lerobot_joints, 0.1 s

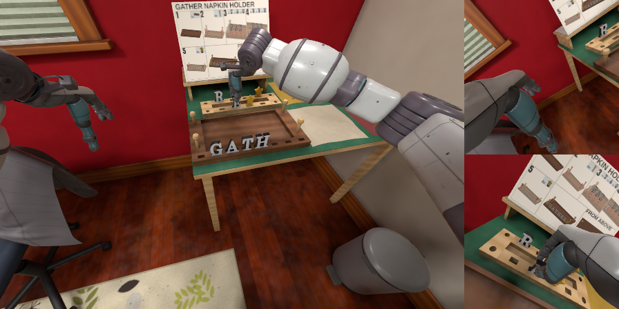R joints 109 42 -67 93 48 -73 48, 916 -190 83, 7 0 -100, 100 2 7, 10, tips 21 42 153, 30 71 155, 6 73 155. L joints 82 49 -27 120 48 -98 40, 730 279 135, 0 0 -100, -100 0 0, 119, tips 22 14 152, 30 -130 154, 6 -130 154. Torso joints 272. Base. Camera 257 -18 458, 65 -15 -75, -23 -97 0
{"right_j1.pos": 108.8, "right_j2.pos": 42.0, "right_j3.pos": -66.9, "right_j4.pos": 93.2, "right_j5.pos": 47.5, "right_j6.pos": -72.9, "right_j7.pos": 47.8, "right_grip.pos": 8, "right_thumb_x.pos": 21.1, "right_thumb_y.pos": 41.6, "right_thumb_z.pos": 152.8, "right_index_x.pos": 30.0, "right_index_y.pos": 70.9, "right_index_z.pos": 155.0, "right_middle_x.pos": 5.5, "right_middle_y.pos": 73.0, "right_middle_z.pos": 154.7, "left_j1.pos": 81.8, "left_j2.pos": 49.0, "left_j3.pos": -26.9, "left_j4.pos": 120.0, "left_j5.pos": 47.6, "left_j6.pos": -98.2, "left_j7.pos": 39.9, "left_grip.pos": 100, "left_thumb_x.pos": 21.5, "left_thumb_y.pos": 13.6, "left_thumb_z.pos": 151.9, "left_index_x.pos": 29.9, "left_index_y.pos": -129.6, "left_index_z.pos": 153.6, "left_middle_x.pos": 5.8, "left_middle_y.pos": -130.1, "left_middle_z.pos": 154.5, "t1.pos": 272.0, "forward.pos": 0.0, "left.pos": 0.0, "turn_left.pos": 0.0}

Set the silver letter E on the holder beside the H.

{"right_j1.pos": 108.8, "right_j2.pos": 42.0, "right_j3.pos": -67.0, "right_j4.pos": 93.1, "right_j5.pos": 47.5, "right_j6.pos": -72.9, "right_j7.pos": 47.8, "right_grip.pos": 0, "right_thumb_x.pos": 22.2, "right_thumb_y.pos": 50.4, "right_thumb_z.pos": 150.4, "right_index_x.pos": 29.9, "right_index_y.pos": 64.9, "right_index_z.pos": 153.1, "right_middle_x.pos": 5.7, "right_middle_y.pos": 70.7, "right_middle_z.pos": 154.0, "left_j1.pos": 81.8, "left_j2.pos": 49.0, "left_j3.pos": -26.9, "left_j4.pos": 120.0, "left_j5.pos": 47.6, "left_j6.pos": -98.2, "left_j7.pos": 39.9, "left_grip.pos": 100, "left_thumb_x.pos": 21.5, "left_thumb_y.pos": 13.6, "left_thumb_z.pos": 151.9, "left_index_x.pos": 29.9, "left_index_y.pos": -129.6, "left_index_z.pos": 153.6, "left_middle_x.pos": 5.8, "left_middle_y.pos": -130.1, "left_middle_z.pos": 154.5, "t1.pos": 272.0, "forward.pos": 0.1, "left.pos": 0.0, "turn_left.pos": 0.0}
